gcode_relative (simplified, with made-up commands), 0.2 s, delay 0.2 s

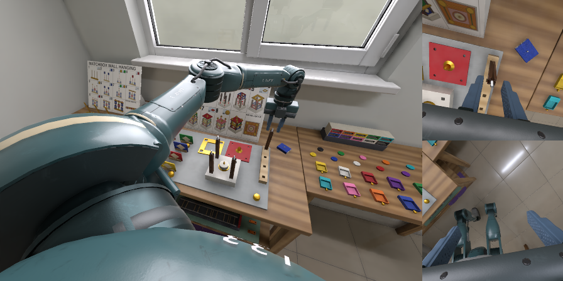R 361 -208 382, 0 0 -100, 0 -100 0, 110. L 614 265 149, 0 0 -100, 50 -87 0, 31. Base. Head 48 42. Camera 85 63 531, 49 56 -67, 75 -66 0

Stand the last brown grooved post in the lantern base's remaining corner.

T2 G91 G1 X0.1 Y0.4 Z-21.5
